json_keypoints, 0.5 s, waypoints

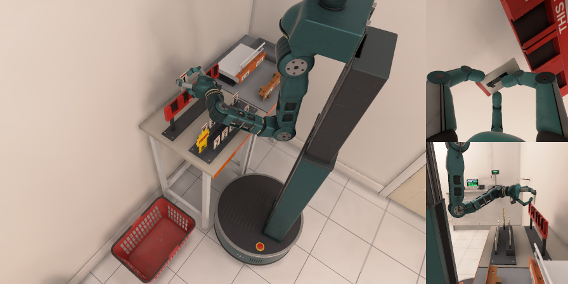R 489 -19 251, 96 -18 -23, 5 88 -47, 36, tips 0 -32 137, 15 9 132, -25 14 137. Base. Camera -11 757 1086, 24 -53 -81, -89 -45 3
{"arm": {"points": [374.4, 2.7, 278.4, 487.8, -43.2, 264.0, 490.7, 6.2, 237.7], "thumb": [0.0, -32.5, 137.0], "index": [15.3, 8.8, 131.8], "middle": [-25.0, 14.4, 136.6]}, "base": [0.0, 0.0, 0.000]}

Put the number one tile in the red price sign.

{"arm": {"points": [369.1, 4.5, 267.5, 483.6, -35.0, 255.4, 486.6, 1.2, 235.8], "thumb": [0.0, -25.0, 132.8], "index": [15.3, 9.0, 131.8], "middle": [-17.0, 6.4, 130.7]}}
